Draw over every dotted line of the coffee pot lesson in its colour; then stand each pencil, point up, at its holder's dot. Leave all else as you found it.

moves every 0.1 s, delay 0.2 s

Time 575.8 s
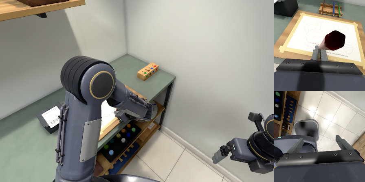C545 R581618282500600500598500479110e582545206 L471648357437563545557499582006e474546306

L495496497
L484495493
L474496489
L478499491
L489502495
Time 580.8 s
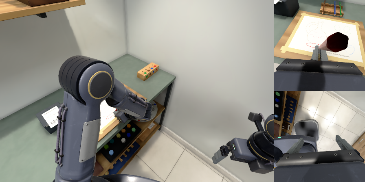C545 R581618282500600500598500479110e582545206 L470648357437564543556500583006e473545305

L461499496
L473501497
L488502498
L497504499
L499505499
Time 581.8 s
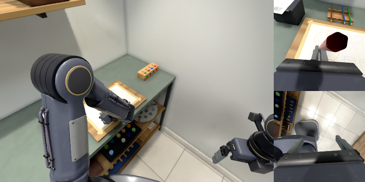C545 R581618282500600500598500479110e583545206 L452648355436564544556500583006e463542304

L499502506
L499502506
L500502506
L501502506
L502502505
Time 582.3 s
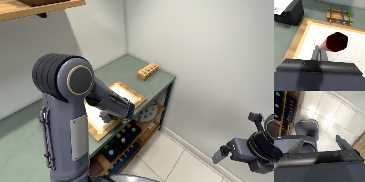C545 R581618282500600500598500479110e583545206 L452648357436564543556500583006e463543304

L503502503
L505502503
L507502502
L508502501
L507502500
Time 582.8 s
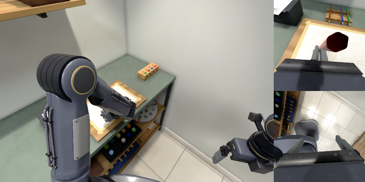C545 R581618282500600500598500479110e583545206 L453648359435563543556501583006e464544305

L507502499
L507502499
L507502500
L506502502
L504502503
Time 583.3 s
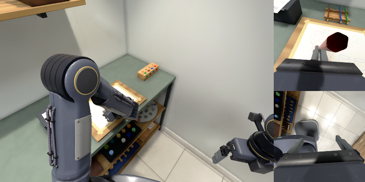C545 R581618282500600500598500479110e583545206 L456648359436563543556500583006e466544306

L502502504
L501502505
L500502506
L499502506
L498502505
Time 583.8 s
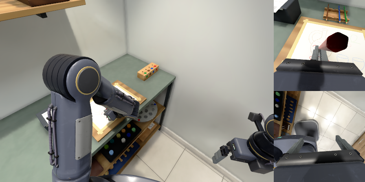C545 R581618282500600500598500479110e583545206 L457648360436564543556500583006e466544306

L499502505
L499502505
L501502505
L502502504
L504502503
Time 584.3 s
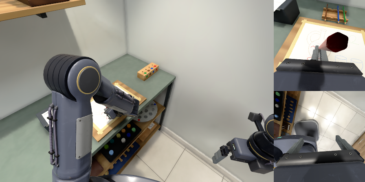C545 R581618282500600500598500479110e583545206 L457648362436564543556500583006e466545307

L505502501
L506502500
L507502499
L507502500
L507502500
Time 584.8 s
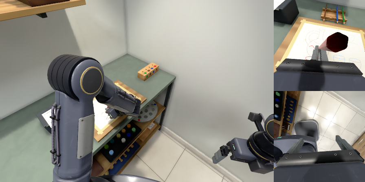C545 R581618282500600500598500479110e583545206 L459648363436563543556500583006e468545307

L506502501
L504502503
L503502504
L501502505
L500501505
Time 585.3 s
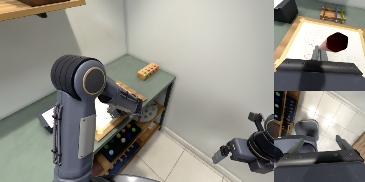C545 R581618282500600500598500479110e583545206 L461648364436563543556501583006e469546308

L499501505
L498501505
L498502505
L499502505
L500502505
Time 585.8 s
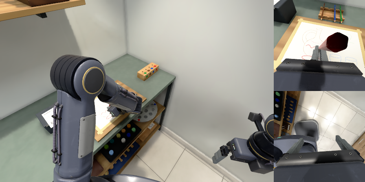C545 R581618282500600500598500479110e583545206 L461648366436564543556500583006e468546308

L501502505
L502502505
L503502504
L504502503
L506502502
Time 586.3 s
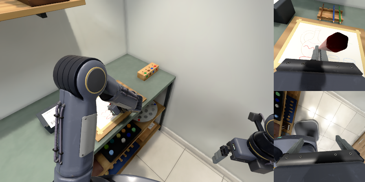C545 R581618282500600500598500479110e583545206 L461648368436564543556500583006e469547310

L508502501
L508502500
L508501499
L505499499
L499496499
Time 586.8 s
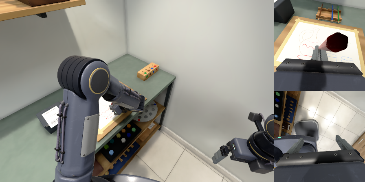C545 R581618282500600500598500479110e583545206 L464648368436563543556500583006e471548310

L485495494
L472495489
L467497486
L468499486
L479501491
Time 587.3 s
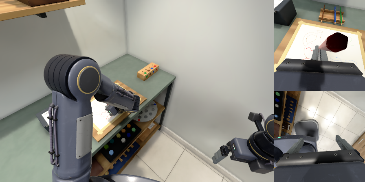C545 R581618282500600500598500479110e583545206 L456647365437564543557500582006e466545307

L490503496
L497504498
L500505499
hold
hold
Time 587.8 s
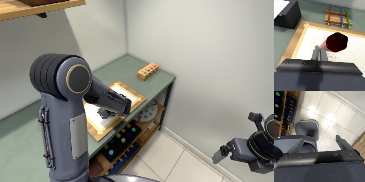C545 R581618282500600500598500479110e583545206 L449648362437564543556500583006e461543305

L503502500
L506502501
L508502502
L507502503
L506502504
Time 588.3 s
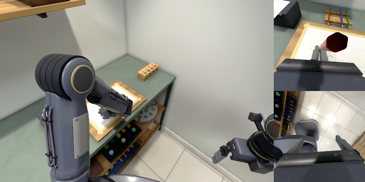C545 R581618282500600500598500479110e583545206 L450648363435563543556500583006e463544306

L506502504
L506502503
L506502504
L506502504
L505502505
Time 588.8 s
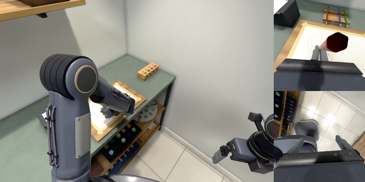C545 R581618282500600500598500479110e583545206 L452648364436563543556501583006e464545307

L505502505
L504502505
L504502505
L504502505
L503502505
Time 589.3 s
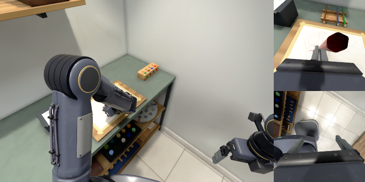C545 R581618282500600500598500479110e583545206 L455648366436563543556501583006e465545308

L503502506
L503502506
L503502506
L502502506
L502502506
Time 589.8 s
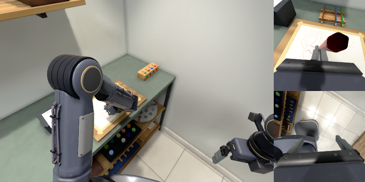C545 R581618282500600500598500479110e583545206 L456648369436564543556501583006e466546309

L502502507
L502501506
L500499504
L501496504
L509495517
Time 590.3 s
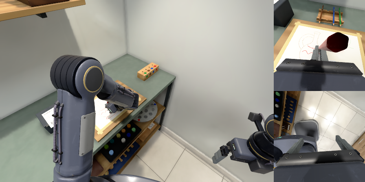C545 R581618282500600500598500479110e583545206 L457648371436564543556500583006e467547310

L518495532
L522498539
L521499538
L513501525
L505502510
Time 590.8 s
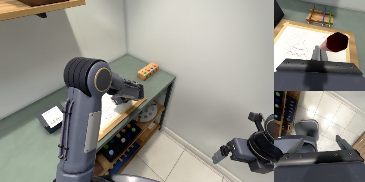C545 R581618282500600500598500479110e583545205 L465647385436564543556500583006e470551315

L501503502
L500504500
L501503501
L502502503
L504502503
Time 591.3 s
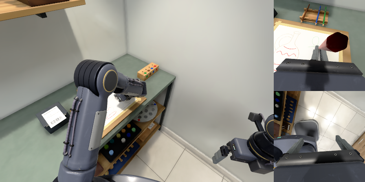C545 R581618282500600500598500479110e583545205 L467648390436564543556500583006e474555319

L505502502
L505502501
L506502500
L506502498
L506502497
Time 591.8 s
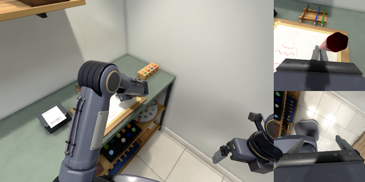C545 R581618282500600500598500479110e583545206 L469648392436563543556500583006e475557320

L505502495
L504502494
L503502493
L502502493
L500502493
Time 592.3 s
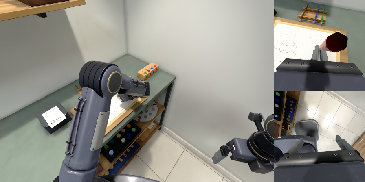C545 R581618282500600500598500479110e583545206 L471648390436563544556500583006e476557319

L498502493e494499500
L497502493
L496501493
L497499495
L497496498
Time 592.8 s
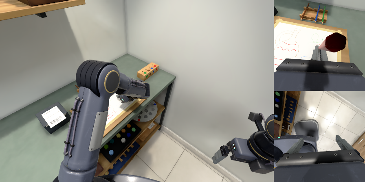C545 R581618282500600500598500479110e582545205 L471648388437563544557499582006e475555318

L494495504
L490495508
L491498507
L495501504
L498504501
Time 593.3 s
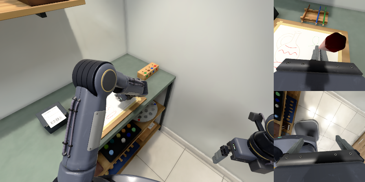C545 R581618282500600500598500479110e583545205 L468647390437564543556500583006e473555318

L498505500
L498504497
L498502494
L498502492
L499502492
